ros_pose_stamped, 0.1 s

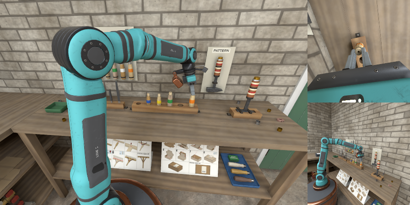R 362 -602 140, -10 -22 -97, -92 40 0, 18. Camera -296 -140 507, 83 -26 -49, -31 -95 -1
pose: {position: {x: 0.3625, y: -0.6019, z: 0.1398}, orientation: {x: 0.543, y: -0.830, z: 0.067, w: 0.105}}
gripper: {position: 0.0177}

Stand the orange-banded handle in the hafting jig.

pose: {position: {x: 0.3623, y: -0.6023, z: 0.1362}, orientation: {x: 0.543, y: -0.830, z: 0.066, w: 0.105}}
gripper: {position: 0.0397}
